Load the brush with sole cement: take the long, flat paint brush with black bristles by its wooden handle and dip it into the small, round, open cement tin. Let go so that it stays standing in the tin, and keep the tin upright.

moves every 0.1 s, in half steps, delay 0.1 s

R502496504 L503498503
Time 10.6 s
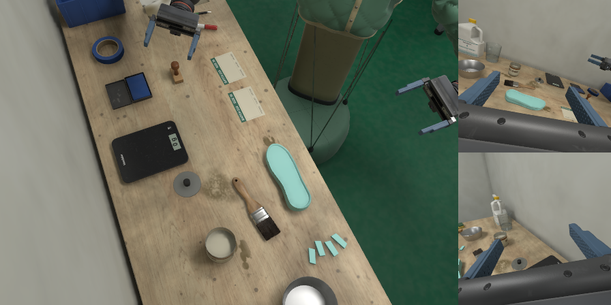C564 R461707425480507402404480518110e424728593 L620713385408507462462488592110e746795457

R505500494503496503500
R512504481507488507500
R514506473509486508500e482450478 L503498500
R516508474509486508500e489486471
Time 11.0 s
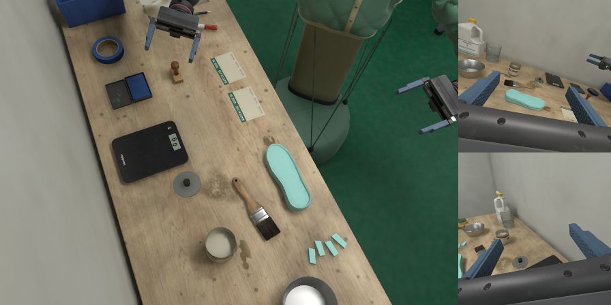C564 R462709421486511402404476511110e421720590 L620713385408507462462488592110e747795457

R517508475509486508500e493518466
R519508477509486508500e494532465
R522512474510486507496e495544455
R528520463512482508500e496558442
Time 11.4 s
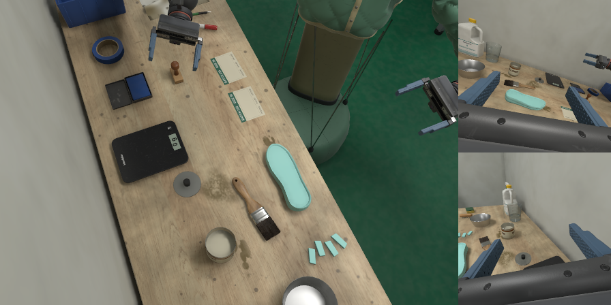C564 R466711415495517402405470500110e420724584 L619713385408507462462488592110e747795457

R536524455512478508500
R544532446514476508492
R555542437516476509500
R558544437516476506492
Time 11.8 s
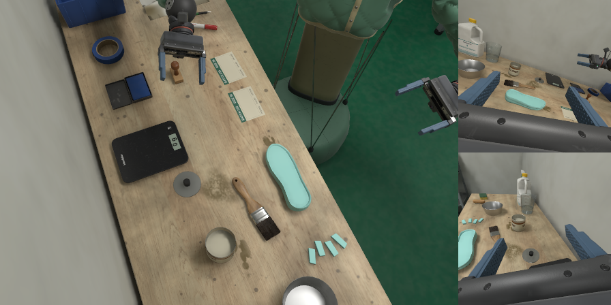C564 R474719404510527404408465481098e419734568 L619713384408507462462488592110e747795457

R549536453513482504500
R537526469509488502500e495498446
R532524475507488501500e488468459
R530522473507490501493e487452455
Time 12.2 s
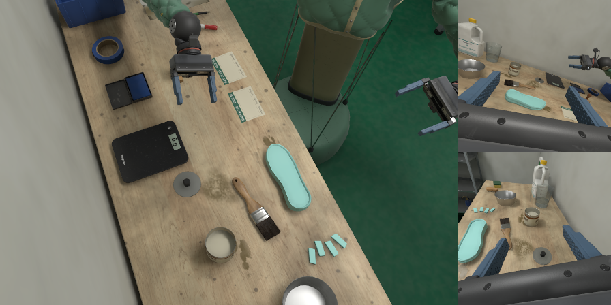C564 R483726394520534408412465468090e418734556 L620713384408507462462488592110e747795457

R531528469510490501500e488454448
R535532465511490500500e489456444
R537534463511490500500e492458441
R541538459513490498492e494452429
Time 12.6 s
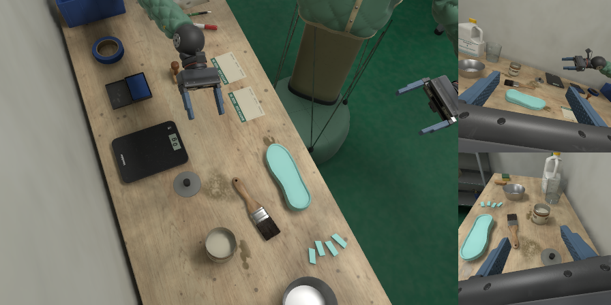C564 R490733387527541413415468459083e416724545 L620713384408507462462488592110e747795457

R546548456515488498500e497450421
R553556448517488496492e502448407
R556566445521490495500e508454396
R557570444524492492495e517460387
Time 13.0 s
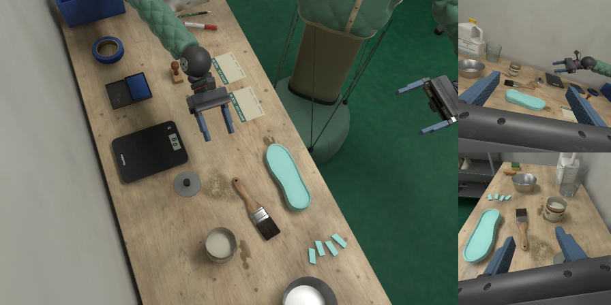C564 R500746376535550421418476449067e416714527 L620713384408507462462488592110e747795457

R553572445525496490500e521470392
R546574447528500490500e527474391
R540578450529502489500e531492395
R532570456526504489500
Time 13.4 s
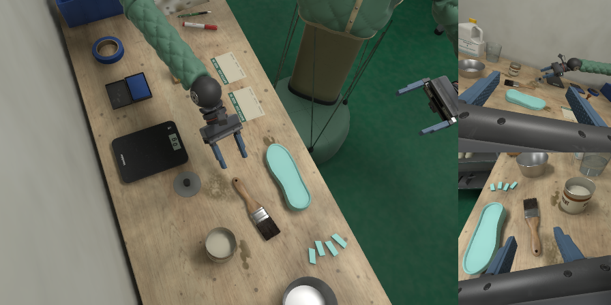C564 R510762364540562433417493445062e421709506 L620714384408507462462488592110e747795457

R519554468517504494500
R509538478
R502518491
R501502501
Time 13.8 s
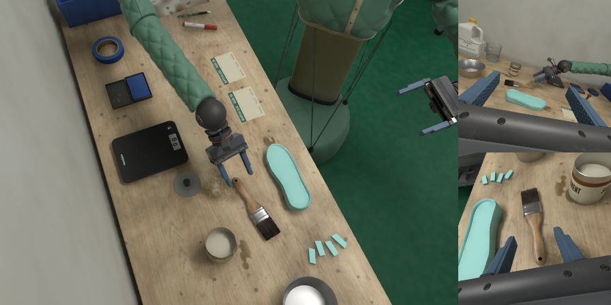C564 R513771358541566437416500446062e424712498 L620714384408507462462488592110e747795457

hold
hold
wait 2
R499496504
R497494506
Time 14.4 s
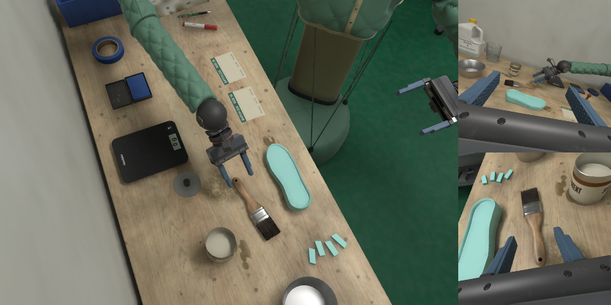C564 R513771358541566437416500446062e424712498 L620714384408507462462488592110e747795457

hold
hold
hold
R505518494
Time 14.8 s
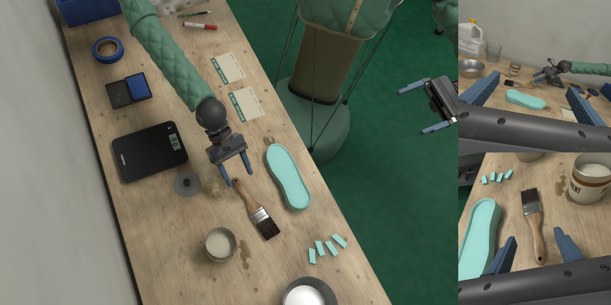C564 R513771359541566437416500446062e424712499 L620713384408507462462488592110e747795457

R512538484500500500496
R517554475
R519556474499500499490
R515554478
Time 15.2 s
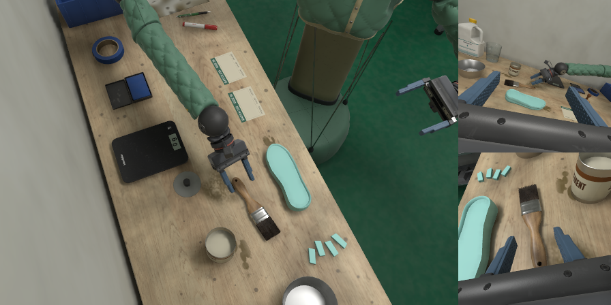C564 R516780354541566437416500446052e427717493 L620714384408507462462488592110e747795457

R511544485
R507530493
R504516498
hold
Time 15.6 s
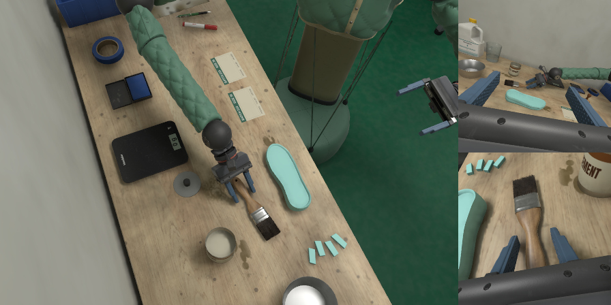C564 R518788351541565437416500446052e430722490 L620714384408507462462488592110e747795457

R500500503500500500497
R500498503500500500497
hold
hold
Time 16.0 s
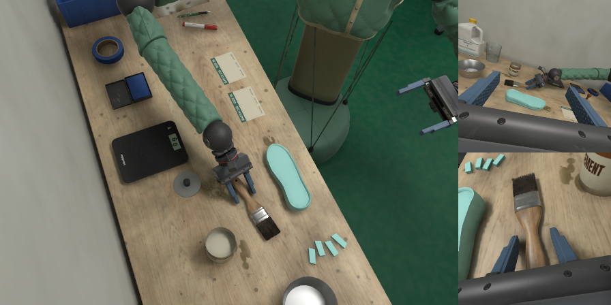C564 R518789351541565437416500446049e430722490 L620714384408507462462488592110e747795457

hold
R499498501500500500460
R499498501500500500460
R500498503500500500472
hold
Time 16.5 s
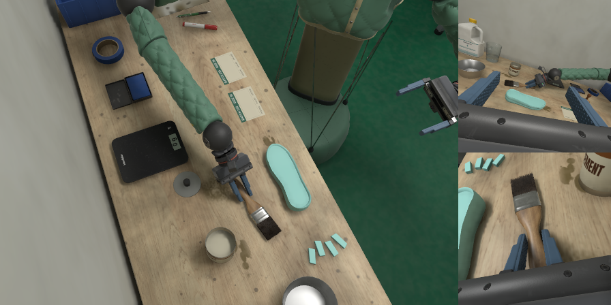C564 R518789351541565437416500446025e430722490 L620714384408507462462488592110e747795457

R502484504501502499500
R505458507504506496500e501480493
R510438509507512490500
R519430515511520483500
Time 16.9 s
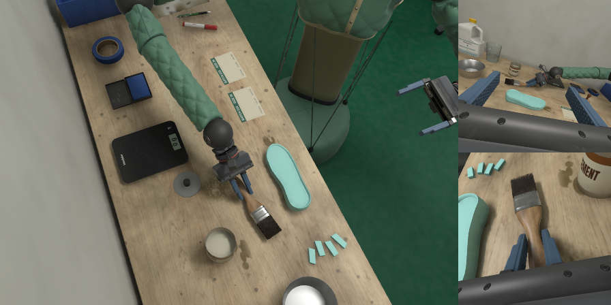C564 R519782351541566437414505450025e429718490 L620713384408507462462488592110e747795457

R525438517515526478500
R527444514516528477500
R525452512515528475500
R523456510513526477500
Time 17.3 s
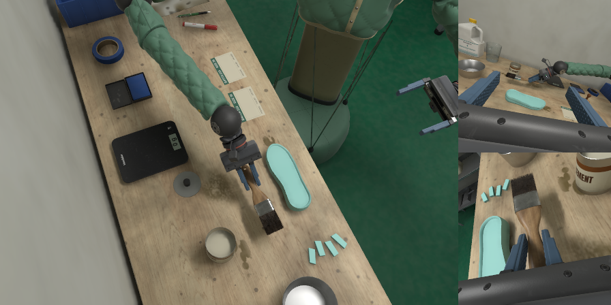C564 R524771354539567436408524469025e429717490 L620714384408507462462488592110e747795457

R522454509513526477500
R520456508515528478500
R519458503515528478500
R518456501513528477500
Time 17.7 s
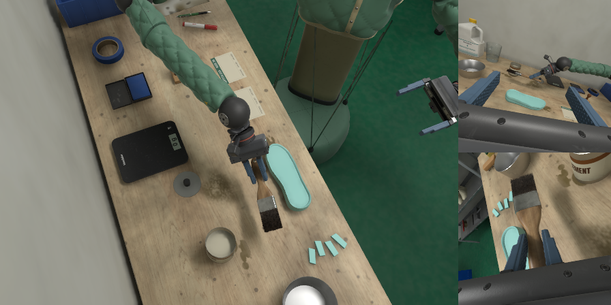C564 R528762355537567436409541491025e429717489 L620714384408507462462488592110e747795457

R516458501513528477500
R511460500513528477500
R510460495515528475500
R507460493515528475500
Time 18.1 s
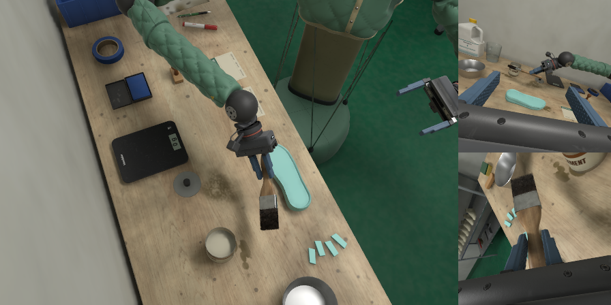C564 R531754354535568436418556515025e431717486 L620714384408507462462488592110e747795457

R504462490513528477500e512498478
R504462487510528477500e512496478
R501464487512528478500
R499464486513528477500
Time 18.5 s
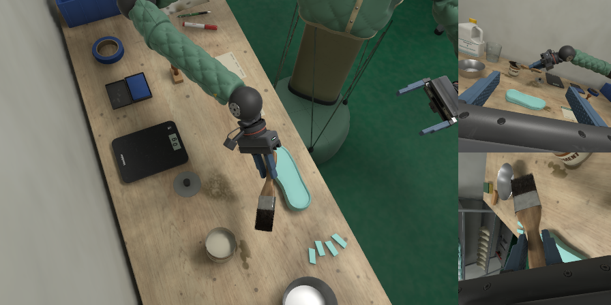C564 R532747351533569435434566536025e432716483 L620714384408507462462488592110e747795457

R496466483513528477500
R494468480512530475500
R489468479512530475500
R488470481510528477500
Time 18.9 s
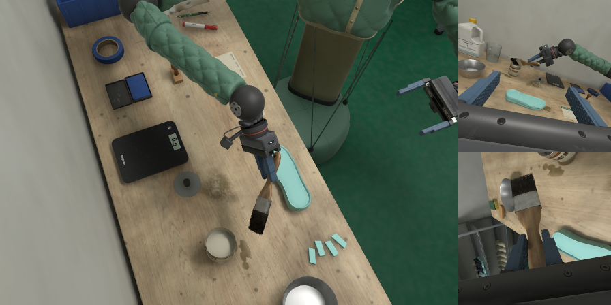C564 R531741347531569435456571555025e434716480 L620714384408507462462488592110e747795457

R485470478510528477500
R485472475510528477500
R483472474513530477500
R479474473512530478500
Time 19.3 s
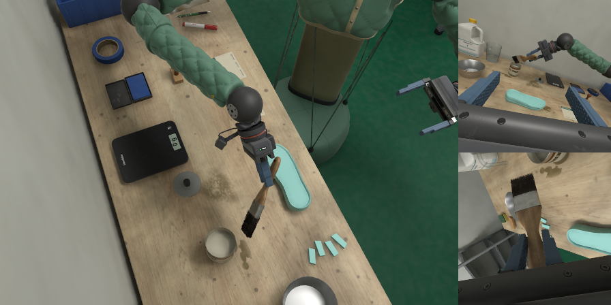C564 R528735341529570435482571568025e437716476 L620714384408507462462488592110e747795457

R478476474510528477500e513498480
R476476473510528477500
R475476474510528477500
R473480473510530477500
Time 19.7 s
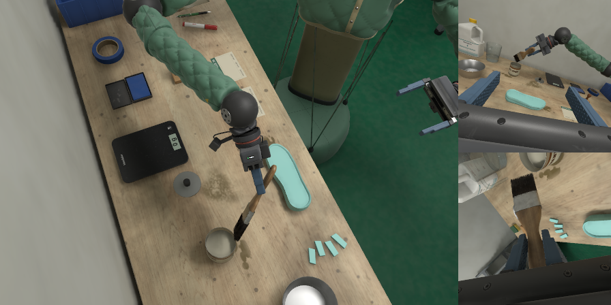C564 R523731334528571435509565575025e439715473 L620714384408507462462488592110e747795457

R471484473510530477500
R472484471510530477500
R473486473509530476500
R472486474509530476500
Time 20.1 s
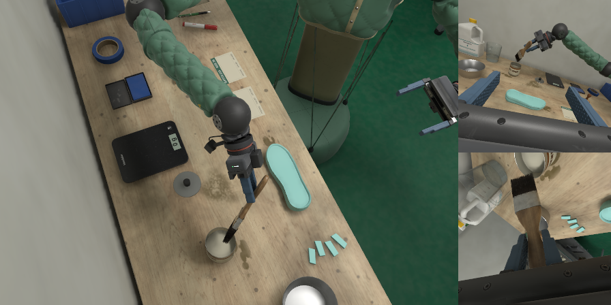C564 R518728328526571435536555575025e441716470 L620714384408507462462488592110e747795457

R469488474509530478500
R471490476509530478500e515502481
R472494477509530476500e515504481
R474494478509528476500e516506480
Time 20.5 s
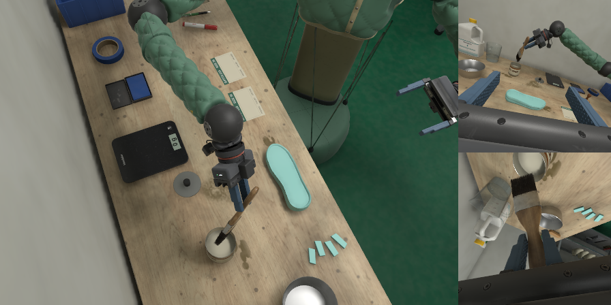C564 R512727322524572435561542568025e443716468 L620714384408507462462488592110e747795457

R475496483508526480500
R480496487506522484500
R487496493504514490500
R494496500501506496500
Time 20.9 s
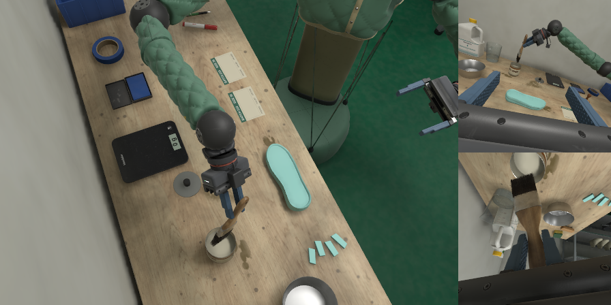C564 R508727318523573435575530559025e444716466 L620714384408507462462488592110e747795457

hold
hold
hold
R497516500501500499500
R493538499500500497500
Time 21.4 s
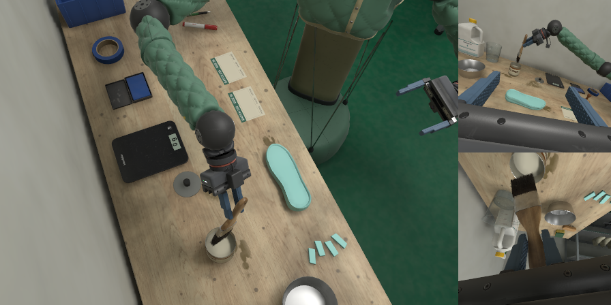C564 R508727318522573435575529559025e444717466 L620714384408507462462488592110e747795457

R491554498500500497500
R490560499
R491566498e508534500
R491564498e508532500
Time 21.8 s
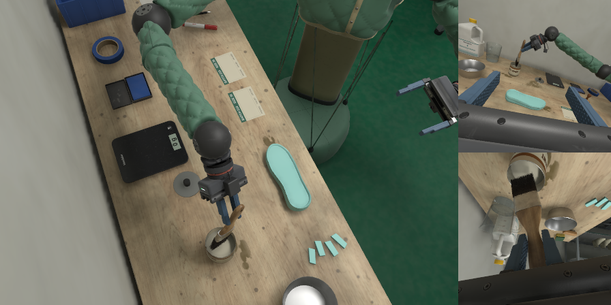C564 R506740317524573435576528559025e444724467 L620714384408507462462488592110e747795457

R491554498e511528494
R493542499e511524494
R494530500500500500500
R496518502
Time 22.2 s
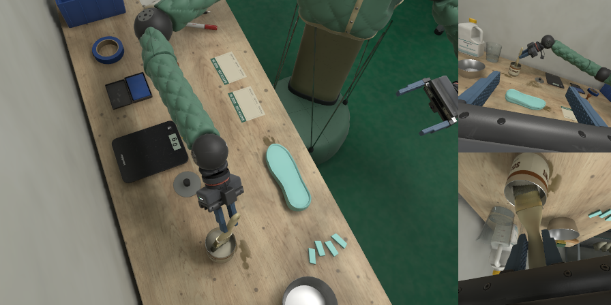C564 R505751316524573436576527559025e445728468 L620713384408507462462488592110e747795458

hold
hold
R500496503500500500500
hold
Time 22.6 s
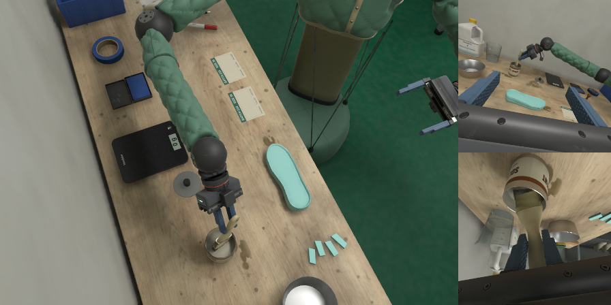C564 R504753316524572435576527559025e445729468 L620714384408507462462488592110e747795457

hold
hold
R499496504500500500535
hold
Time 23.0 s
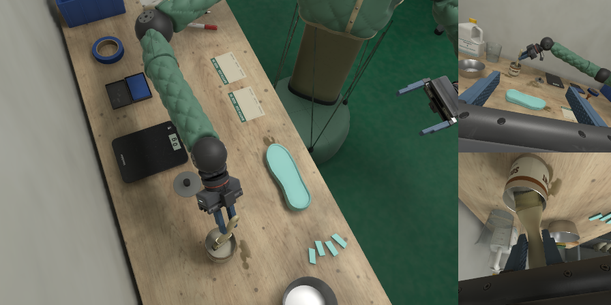C564 R504753316524573436576527559025e445729468 L620714384408507462462488592110e747795457

hold
hold
R496492507500500500514
R492478520
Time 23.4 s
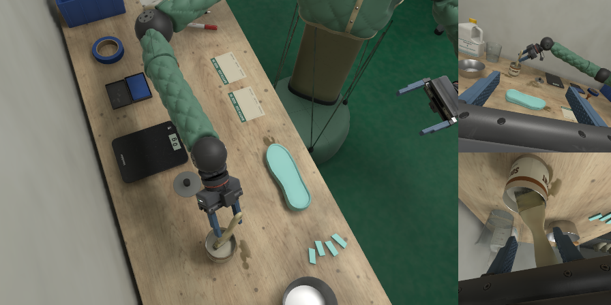C564 R504753316524573436576527559070e445729469 L620714384408507462462488592110e747795458

R486456536499500501525
R479430552
R478412559500500500515
R478404559e473462529
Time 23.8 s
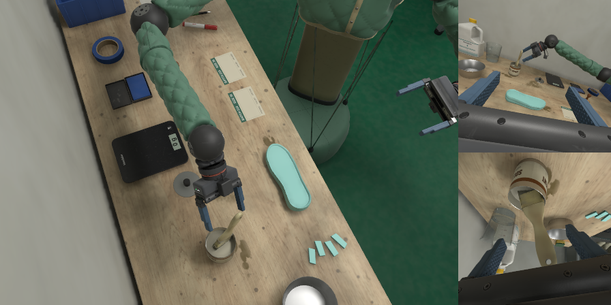C564 R501742324523573435576528559109e439724475 L620714384408507462462488592110e747795458

R484410553e477462525
R486424542e485470516
R490446529e492482509
R494468516
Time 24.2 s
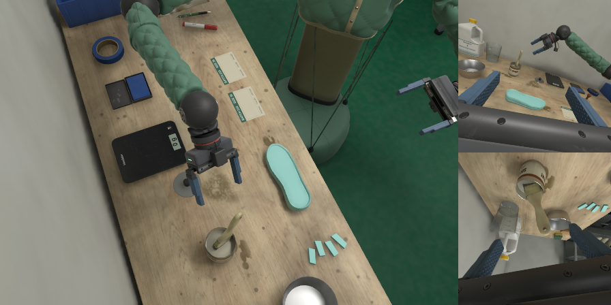C564 R498725334523573435576528559110e434716481 L620713384408507462462488592110e747795458

hold
hold
hold
hold
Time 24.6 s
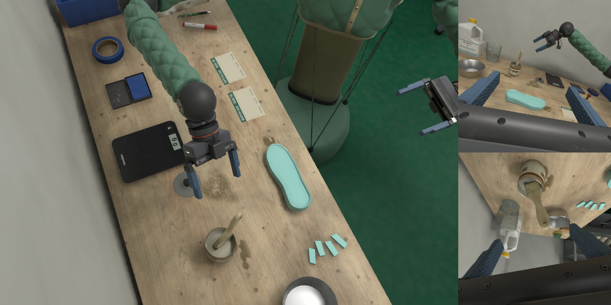C564 R497723334524573436576528559110e434716481 L620714384408507462462488592110e747795457

hold
hold
hold
hold
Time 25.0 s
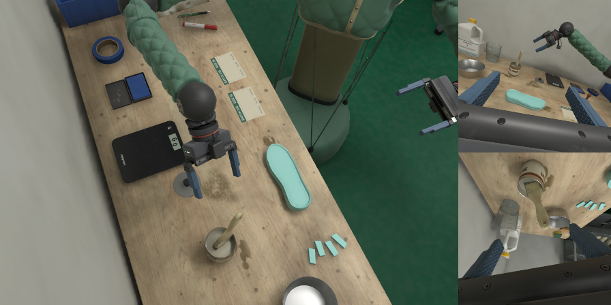C564 R497723335524573436576528559110e434716481 L620714384408507462462488592110e747795457

hold
hold
hold
hold
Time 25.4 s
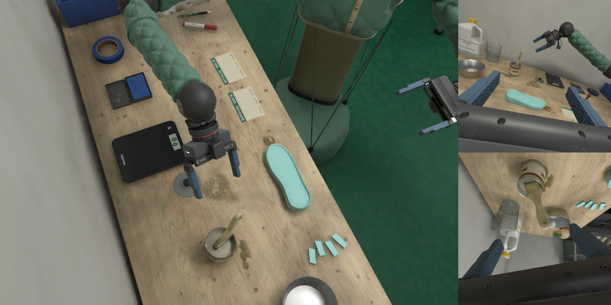C564 R497723335524573436576528559110e434716481 L620714384408507462462488592110e747795457

hold
hold
hold
hold
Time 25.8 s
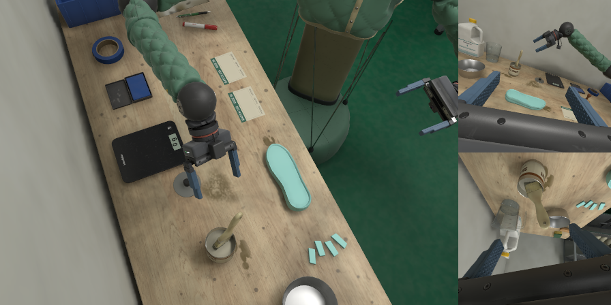C564 R497723335524573436576528559110e434716481 L620714384408507462462488592110e747795457

done
